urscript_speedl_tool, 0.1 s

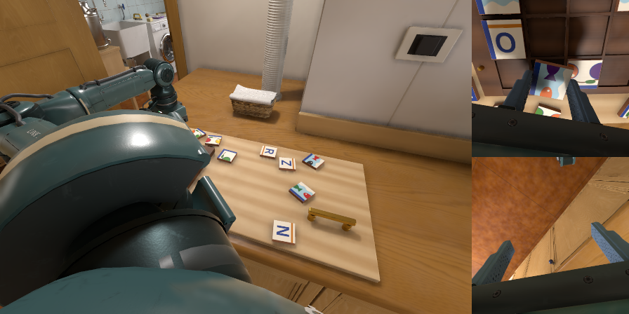R 371 145 -200, 0 100 0, -50 0 86, 110. L -198 396 543, 0 100 0, -81 0 58, 49. Base. Head 60 41. Camera 1368, 0 66 75, 100 0 0

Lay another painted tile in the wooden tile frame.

speedl(in_tool([0.000, 0.000, 0.000, 0.00, 0.00, 0.00]), a=5) # right
rq_move(0) # right
speedl(in_tool([0.189, 0.110, 0.002, 0.01, -0.04, 1.49]), a=5) # left
rq_move(158) # left
set_base([0.000, 0.000, 0.00])
set_head([0.00, 0.00])
